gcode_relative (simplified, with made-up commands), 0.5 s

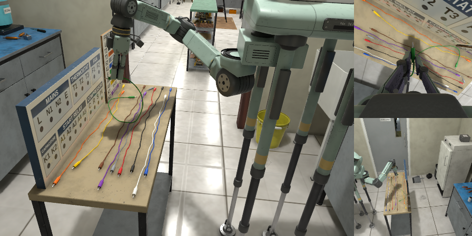R 671 47 1028, 15 7 -99, 43 -90 0, 10. Base. Camera 363 1019 1410, 6 -87 -49, -99 -10 4

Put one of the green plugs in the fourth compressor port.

G91 G1 X7.9 Y-110.3 Z-62.7 A0.2 B-0.2 C-13.7 S0.4
